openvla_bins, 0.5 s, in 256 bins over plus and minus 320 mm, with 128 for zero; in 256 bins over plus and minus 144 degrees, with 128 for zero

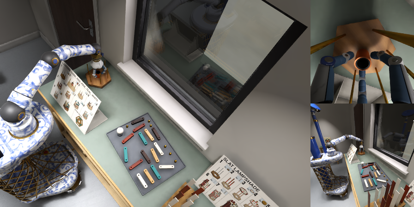R -437 -232 1697, -15 53 83, 67 67 -31, 47, tips 0 -31 147, 27 16 146, -27 15 146. Base. Camera 1423, 15 -53 -83

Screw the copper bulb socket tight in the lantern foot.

128 128 128 136 99 82 85 128 128 128 128 128 128 128 128 128 128 128 128
